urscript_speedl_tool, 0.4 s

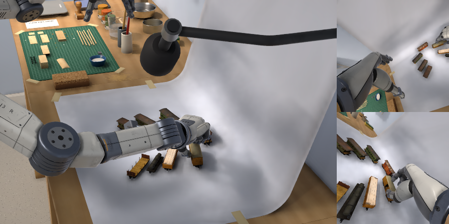R 70 776 1189, 22 91 34, 36 -40 84, 15, tips 16 27 123, 15 70 124, 6 43 71, -10 40 63, -21 40 57. L -148 509 1408, 0 100 0, -95 0 -31, 96, tips 15 12 123, 21 -106 124, 4 -106 125, -13 -107 122, -28 -104 102. Camera 821, 1 49 87, 100 -1 0

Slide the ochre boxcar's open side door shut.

speedl(in_tool([0.004, 0.008, 0.002, -0.14, -0.07, 0.14]), a=5) # right
rq_move(227) # right
set_thumb([0.001, 0.002, 0.000]) # right
set_index([0.000, 0.002, 0.001]) # right
set_middle([0.000, -0.001, 0.000]) # right
set_ring([0.000, 0.002, 0.003]) # right
set_little([-0.003, 0.000, 0.003]) # right
speedl(in_tool([0.000, 0.000, 0.000, 0.00, 0.00, 0.00]), a=5) # left
rq_move(0) # left
set_thumb([0.000, 0.000, 0.000]) # left
set_index([0.000, 0.000, 0.000]) # left
set_middle([0.000, 0.000, 0.000]) # left
set_ring([0.000, 0.000, 0.000]) # left
set_little([0.000, 0.000, 0.000]) # left
